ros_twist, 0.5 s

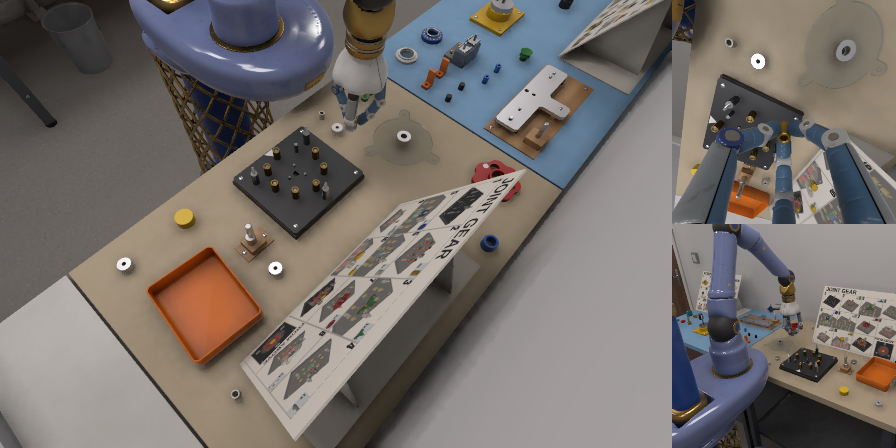R 403 -37 980, -1 -4 -100, 100 -6 -1, 10, tips 0 -13 146, 11 6 146, -11 6 146. Base. Camera 716 -445 1517, -30 36 -88, 73 68 3

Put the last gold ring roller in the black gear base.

twist: {linear: {x: -0.150, y: -0.121, z: -0.039}, angular: {x: -0.02, y: 0.01, z: -0.18}}
gripper: {position: 0.000}
thumb: {thumb_x: 0.000, thumb_y: 0.000, thumb_z: 0.000}
index: {index_x: 0.000, index_y: 0.000, index_z: 0.000}
middle: {middle_x: 0.000, middle_y: 0.000, middle_z: 0.000}
cmd_vel: {linear: {x: 0.000, y: 0.000}, angular: {z: 0.000}}
